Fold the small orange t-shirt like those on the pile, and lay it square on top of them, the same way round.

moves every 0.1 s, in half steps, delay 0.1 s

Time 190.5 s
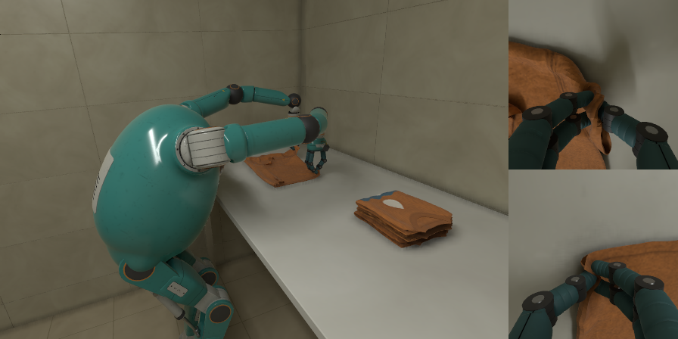C520 R565614552499600500407499462000t500495646i512506646m488507646e541552482 L549606619500600500599500511000t500508646i512493647m488497647e477535608

R497490499 L480480493500486500500
R495490498 L479482491500488500500
R494492496 L479486491500488500500
R493494498500498500500 L479488491498488501500
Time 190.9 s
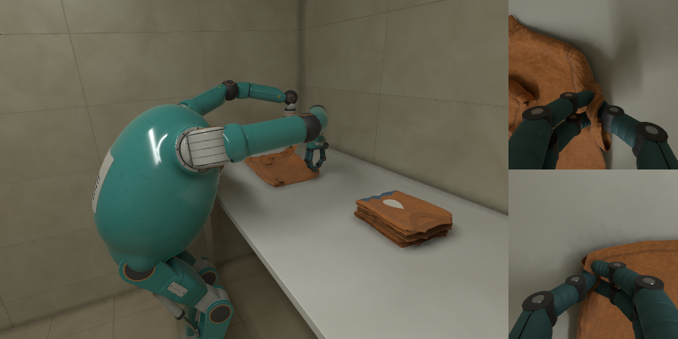C520 R564612552500600500408500462000t500495646i512506646m488507646e541551481 L545602618500600500598500521000t500508646i512493647m488497647e471531611

R495494498 L479490491498488501500
R494494496 L480492493500490500500
R494494496 L483494494500492500500
R495496498 L485498495501492502500
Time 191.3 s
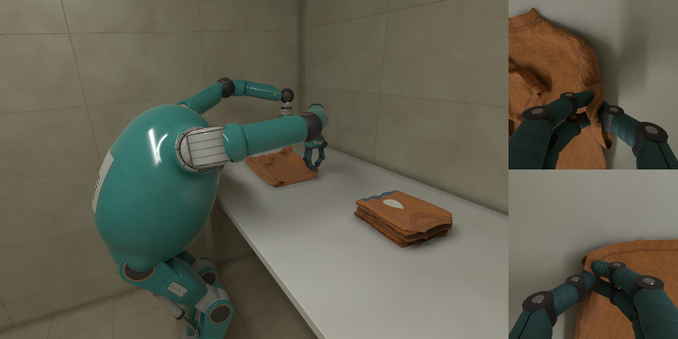C520 R562611551500600500408500461000t500495646i512506646m488507646e542550479 L540600616500600500596500529000t500508646i512493647m488497647e467528613

L492500497
L497500499
hold
hold
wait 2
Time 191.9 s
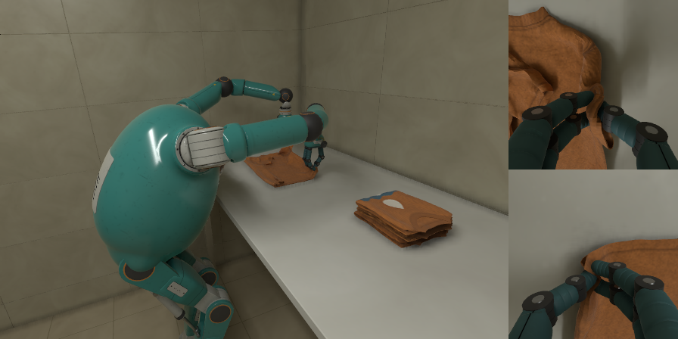C520 R562610551500600500408500461000t500495646i512506646m488507646e542550479 L539599615500600500595500532000t500508646i512493647m488497647e465527614

R497500499 L497500499500498500500
R495498498 L492500497499496498500
R495498498498498501500 L488500496499494498500
R494498496 L488500496500492500500
R494498496 L488502496500492500500
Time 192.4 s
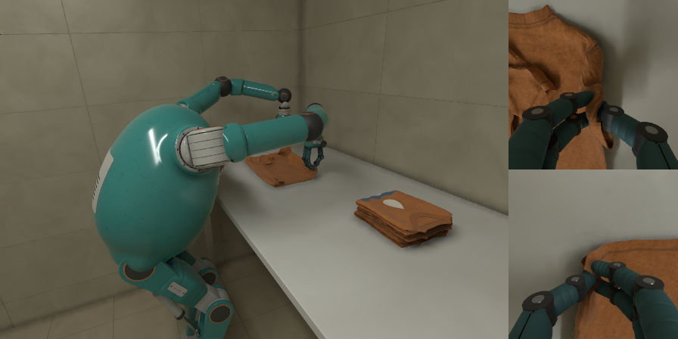C520 R561610551500600500408500460000t500495646i512506646m488507646e542550478 L537599615500600500594500534000t500508646i512493647m488497647e463526615

R493498494 L485502495500492500500
R491500495 L483502494500490500500
R491500495 L483502494498490501500
R491500495 L483502494498490501500
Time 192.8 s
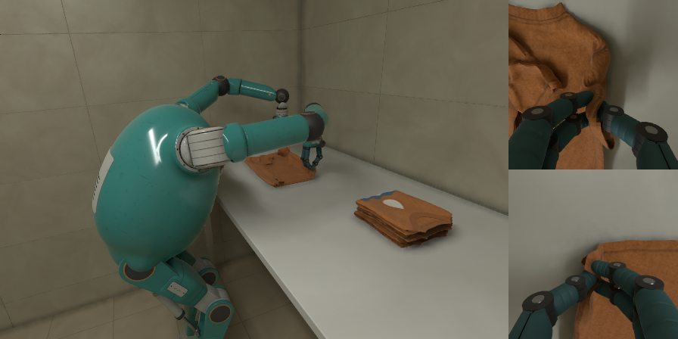C520 R559610550500600500408500460000t500495646i512506646m488507646e543550477 L534600614500600500592500540000t500508646i512493647m488498647e460526616

R491500495 L484502493500488500500
R491502495 L484504493500488500500e490490502
R491504495 L483506494500488500500
R491506495 L483508494500488500500
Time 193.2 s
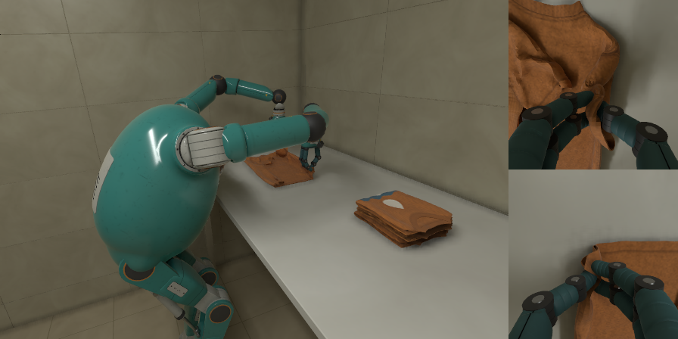C520 R558610549500600500408500460000t500495646i512506646m488507646e544550475 L530600612500600500588500548000t500508646i512493647m488498647e457524617

R491508495 L484512493500490500500
R492508497 L487514494500490500500
R493506498 L487518494500488500500
R493506498 L485520495500488500500
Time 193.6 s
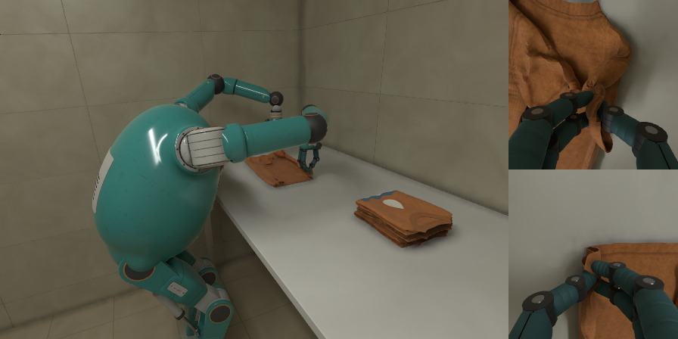C520 R556611548500600500408499460000t500495646i512506646m488507646e545550474 L527603611501600500583500555000t500508646i512493647m488498647e455524618

R495508498 L485520495500490500500
R497508497 L487520494498492501500
R497508499 L490520495498492501500
R497508499 L490520495500492500500
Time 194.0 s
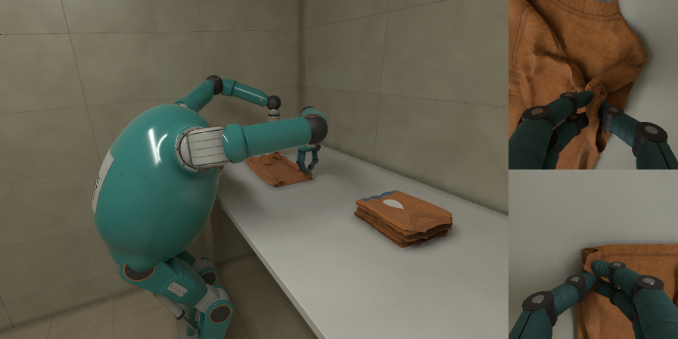C520 R554613547500600500408499460000t500495646i512506646m488507646e545551473 L524607610500600500579500561000t500508646i512493647m488498647e453525619

R497508499 L490518495500494500500
R497508499 L492516497500496500500
L495514498500496500500
R500504500 L497508499
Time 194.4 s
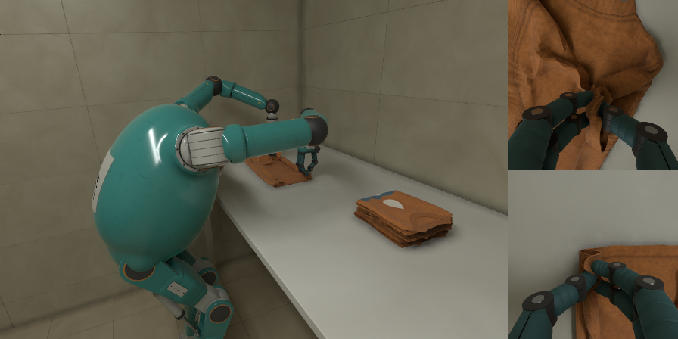C520 R554614547500600500408499460000t500495646i512506646m488507646e545552473 L522611609500600499576500565000t500508646i512493647m488498647e452526620

hold
hold
hold
R497500499 L497502499
R495500498
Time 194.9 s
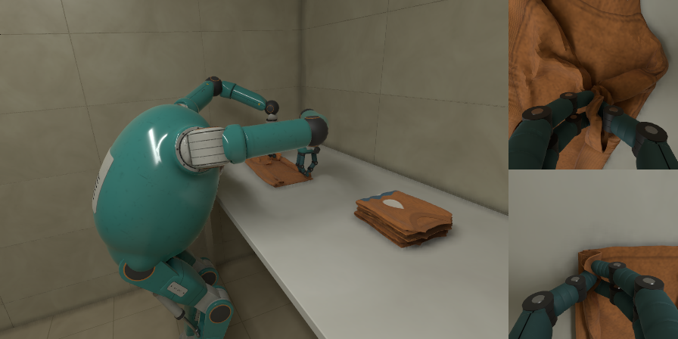C520 R554615547500600500408499460000t500495646i512506646m488507646e545552473 L522612609500600499575500566000t500508646i512493647m488498647e452526620

R494500496e502492495 L495500498
R492500497 L492500497
R490498495 L490500497502498499500
R490498495 L493500498
